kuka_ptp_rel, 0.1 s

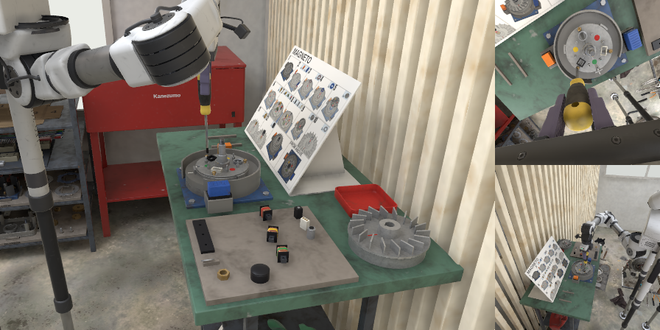R joints 39 104 -69 127 -65 98 92, 547 162 220, -2 0 -100, -1 -100 0, 31. Torso joints 662. Base. Camera 636 -888 519, 1 90 -43, 100 0 2

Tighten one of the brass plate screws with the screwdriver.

PTP_REL {A1 0.07, A2 0.36, A3 -0.14, A4 0.22, A5 -0.15, A6 -0.08, A7 -12.18}
GRIP(24.5)
